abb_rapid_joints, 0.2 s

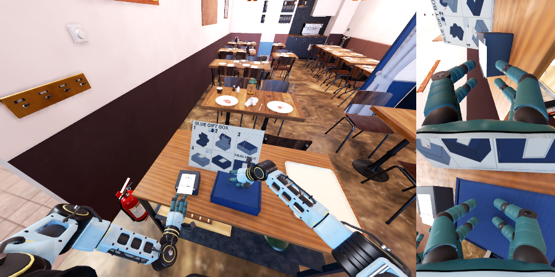R joints 38 24 -54 79 52 -60 126, 550 -52 106, 28 41 -87, 9 -91 -40, 27, tips 19 -22 131, 19 21 131, -19 20 131, -19 -21 131. L joints 33 43 -110 100 -54 -86 127, 411 194 84, 97 7 -21, -21 -2 -98, 33, tips 19 24 131, 19 -25 131, -19 -24 131, -19 24 131. Torso joints 813. Base. Camera 135 16 741, 74 13 -66, 18 -98 0
T_ROB_R: MoveAbsJ [38.4,23.7,-54.0,78.9,52.4,-59.6,126.1], vmax, fine, tool0;
T_ROB_R: g_MoveTo 26.8;
T_ROB_R: Set_thumb [18.6,-21.6,130.7];
T_ROB_R: Set_index [18.6,21.4,131.2];
T_ROB_R: Set_middle [-18.6,20.2,131.0];
T_ROB_R: Set_ring [-18.6,-21.2,131.1];
T_ROB_L: MoveAbsJ [33.5,43.1,-109.6,100.3,-53.6,-86.1,127.1], vmax, fine, tool0;
T_ROB_L: g_MoveTo 32.5;
T_ROB_L: Set_thumb [18.9,24.1,131.1];
T_ROB_L: Set_index [18.6,-24.7,131.0];
T_ROB_L: Set_middle [-18.6,-24.5,130.9];
T_ROB_L: Set_ring [-18.6,24.4,131.3];
Set_torso [813.1];
Set_base [0.0,0.0,0.0];

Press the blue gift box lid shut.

T_ROB_R: MoveAbsJ [38.2,23.6,-54.1,78.5,52.4,-59.1,125.7], vmax, fine, tool0;
T_ROB_R: g_MoveTo 27.0;
T_ROB_R: Set_index [18.6,21.3,131.4];
T_ROB_R: Set_middle [-18.6,30.2,132.9];
T_ROB_R: Set_ring [-18.6,-21.4,130.8];
T_ROB_L: MoveAbsJ [33.6,42.9,-109.4,99.9,-53.3,-85.7,127.1], vmax, fine, tool0;
T_ROB_L: g_MoveTo 23.3;
T_ROB_L: Set_thumb [18.9,19.1,131.1];
T_ROB_L: Set_index [18.6,-19.6,131.0];
T_ROB_L: Set_middle [-18.6,-19.5,131.0];
T_ROB_L: Set_ring [-18.6,18.4,131.3];
